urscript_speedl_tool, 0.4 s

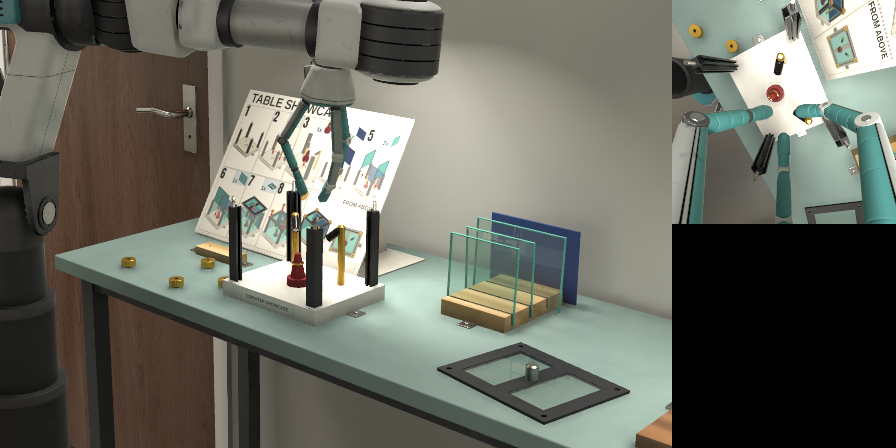R -24 454 1726, -10 99 5, 99 10 -12, 32, tips 0 -22 200, 20 11 199, -20 11 199. Base. Camera 637, 0 28 96, 100 -1 0

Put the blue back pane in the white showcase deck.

speedl(in_tool([0.070, 0.222, -0.054, -0.65, 0.79, 1.35]), a=5)
rq_move(208)
set_thumb([0.000, 0.000, 0.000])
set_index([0.000, 0.000, 0.000])
set_middle([0.000, 0.000, 0.000])
set_base([0.000, 0.000, 0.000])
